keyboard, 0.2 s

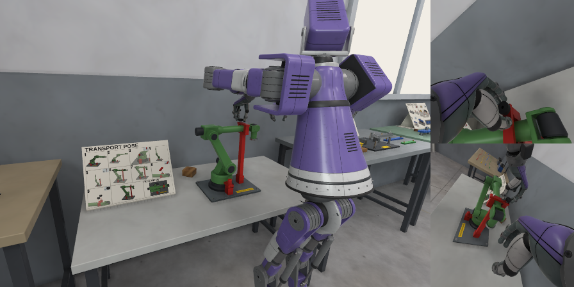R 386 222 1301, 3 100 0, -100 3 -1, 41, tips 15 19 124, 24 75 125, 6 75 126, -10 40 66. L 155 221 1250, 1 100 0, 67 0 -74, 34, tips 15 -22 125, 24 -71 126, 6 -71 125, -10 -40 66. Base. Camera 614, 1 29 96, 100 -4 0

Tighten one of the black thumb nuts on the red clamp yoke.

L> f1 w1 q23 x1
